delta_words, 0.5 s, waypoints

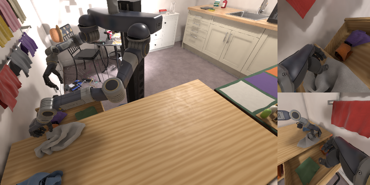R -543 513 667, 52 76 -38, -50 -8 -86, 30, tips 14 25 124, 21 69 126, 4 69 125, -12 70 121, -28 71 109. L -532 630 395, -2 100 0, 100 2 3, 22, tips 14 -28 125, 21 -65 125, 4 -66 125, -13 -67 122, -28 -68 110. Base. Camera 1449, -2 67 74, 100 3 0

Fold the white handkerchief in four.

R right 0 open 1t500500500i500500500m500500500r500500500l500500500 L left 1 down 26 near 1 cw 1 tipright 1 open 5t500502500i500497500m500497500r500498500l500498500 B500500500
